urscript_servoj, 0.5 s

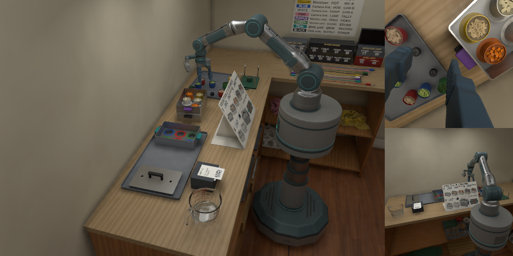R joints 11 48 72 0 60 42, 693 -131 158, 0 0 -100, 81 59 0, 58. Torso joints 252. Base. Camera 160 1692 1116, 26 -78 -58, -96 -29 -3
servoj([0.1963, 0.8334, 1.2588, 0.0054, 1.0467, 0.7402])
rq_move(90)
set_torso([0.252])
set_base([0.000, 0.000, 0.0000])

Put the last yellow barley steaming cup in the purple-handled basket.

servoj([0.3747, 0.8520, 1.3159, -0.0052, 0.9766, 0.7337])
